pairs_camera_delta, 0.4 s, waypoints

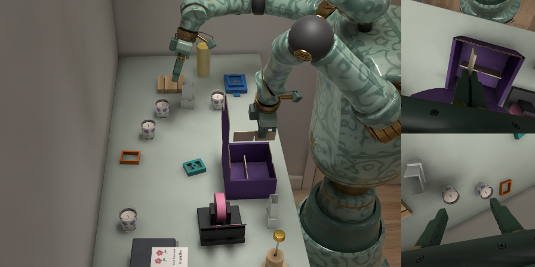R -81 -192 1739, -28 89 35, 1 37 -93, 70. L 176 -1 1533, -2 62 78, 5 78 -62, 2. Base. Camera 1170, 0 -76 -65

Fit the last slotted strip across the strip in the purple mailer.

R: position x=-30 y=+40 z=+50 rotation rx=+18.5 ry=+1.6 rz=+5.7 | L: position x=-18 y=+43 z=+12 rotation rx=-10.6 ry=+0.7 rz=-0.1 grip=-2 | base forward=+0 left=+0 turn_left=+0.0
